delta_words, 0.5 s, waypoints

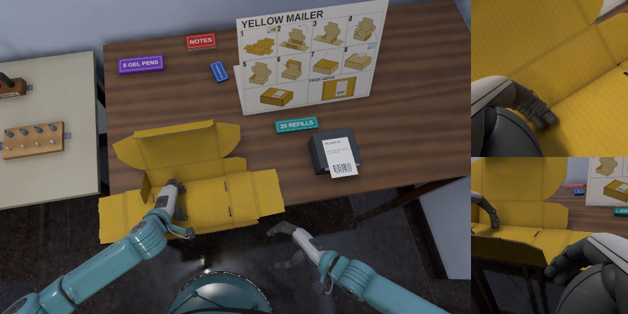R 116 912 67, -71 70 -12, -17 0 99, 68, tips 15 5 125, 21 88 125, 4 88 126. L -142 938 196, 25 96 7, 16 3 -99, 63, tips 16 -6 124, 21 -81 126, 4 -86 124. Base. Camera 1736, 1 94 34, 100 -1 0

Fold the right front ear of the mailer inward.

R left 37 down 1 away 3 tipnear 3 tipleft 15 close 36t500518499i500482500m500480499 L down 14 near 2 tipaway 0 close 4t499496500i500497500m500501501
